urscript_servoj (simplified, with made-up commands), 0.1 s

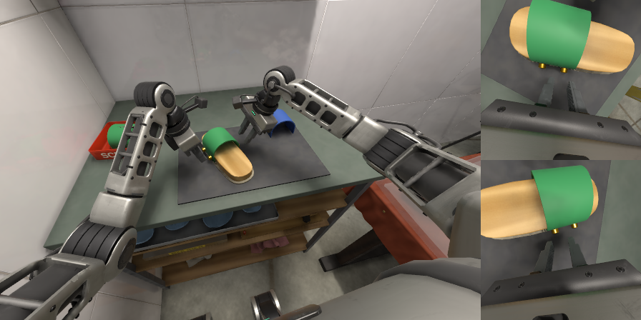R joints 57 35 -50 85 -111 83 -71, 550 -160 57, 23 33 -92, 91 26 32, 29. L joints 44 -7 -25 81 26 -110 143, 506 -5 53, 10 -28 -96, -96 -29 -2, 26. Torso joints 415. Camera 117 -22 428, 65 -19 -73, -27 -96 0
right: servoj([0.9927, 0.6185, -0.8722, 1.4904, -1.9422, 1.4413, -1.2436])
right: rq_move(188)
left: servoj([0.7694, -0.1205, -0.4333, 1.4180, 0.4576, -1.9133, 2.4905])
left: rq_move(195)
set_torso([0.415])

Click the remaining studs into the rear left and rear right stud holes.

right: servoj([1.0388, 0.6146, -0.8179, 1.3932, -1.7895, 1.5143, -1.3346])
left: servoj([0.7292, -0.0887, -0.3924, 1.5798, 0.4747, -1.9053, 2.4766])
left: rq_move(186)
